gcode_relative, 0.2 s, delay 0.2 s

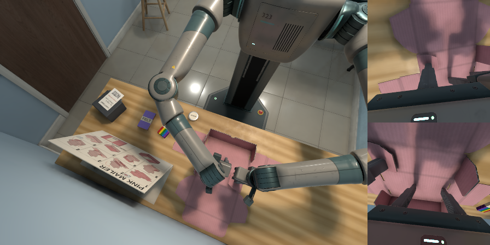R 568 -57 859, -46 1 -89, -2 -100 0, 83. L 638 64 863, -1 -16 -99, -1 -99 16, 0. Base. Camera 794 -88 1753, -35 -18 -92, -37 93 -5

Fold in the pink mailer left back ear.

T1 G91 G1 X0.0 Y0.0 Z0.0 A0.0 B0.0 C0.0 S84.1
T2 G91 G1 X8.5 Y14.5 Z7.2 A3.3 B4.1 C-0.3 S36.0
M100 (base) 0.1 0.1 0.0
